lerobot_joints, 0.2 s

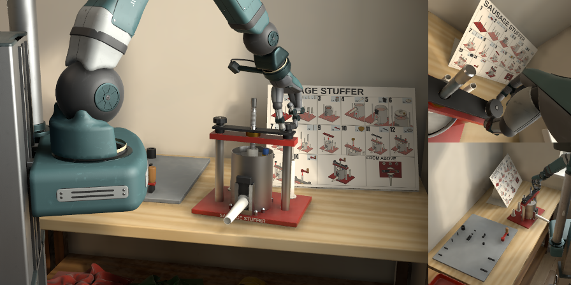R joints -30 19 117 6 -10, 514 278 1080, 7 -8 -99, 78 62 0, 24, tips 15 20 124, 15 74 125, 6 43 74. Torso joints 730. Base. Camera 63 -1047 1391, 19 95 -25, 98 -20 1
{"j1.pos": -30.5, "j2.pos": 19.5, "j3.pos": 117.2, "j4.pos": 5.8, "j5.pos": -10.2, "grip.pos": 25, "thumb_x.pos": 15.2, "thumb_y.pos": 19.6, "thumb_z.pos": 123.9, "index_x.pos": 15.4, "index_y.pos": 73.7, "index_z.pos": 124.8, "middle_x.pos": 6.4, "middle_y.pos": 43.5, "middle_z.pos": 74.0, "t1.pos": 730.0, "forward.pos": 0.0, "left.pos": 0.0, "turn_left.pos": 0.0}

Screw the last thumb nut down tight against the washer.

{"j1.pos": -31.8, "j2.pos": 18.7, "j3.pos": 119.5, "j4.pos": 1.3, "j5.pos": -27.2, "grip.pos": 24, "thumb_x.pos": 15.3, "thumb_y.pos": 21.6, "thumb_z.pos": 124.4, "index_x.pos": 15.4, "index_y.pos": 72.1, "index_z.pos": 125.3, "middle_x.pos": 6.4, "middle_y.pos": 43.5, "middle_z.pos": 74.2, "t1.pos": 730.0, "forward.pos": 0.0, "left.pos": 0.0, "turn_left.pos": 0.0}
